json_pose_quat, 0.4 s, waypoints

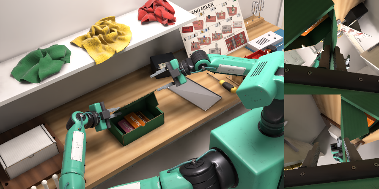R 629 56 190, 37 83 -42, -70 -5 -71, 54. L 623 259 130, 21 -91 -36, 69 -12 71, 10. Base. Camera -438 686 1211, 67 -35 -66, -51 -86 -6
{"right": {"position": [0.629, 0.056, 0.190], "rotation": [0.535, -0.720, 0.437, 0.067], "gripper": 0.054}, "left": {"position": [0.623, 0.259, 0.130], "rotation": [0.548, 0.738, 0.371, -0.133], "gripper": 0.010}, "base": [0.000, 0.000, 0.000]}

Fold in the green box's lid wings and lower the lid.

{"right": {"position": [0.618, 0.088, 0.229], "rotation": [0.455, -0.725, 0.517, -0.002]}, "left": {"position": [0.623, 0.259, 0.129], "rotation": [0.546, 0.740, 0.370, -0.133], "gripper": 0.009}}
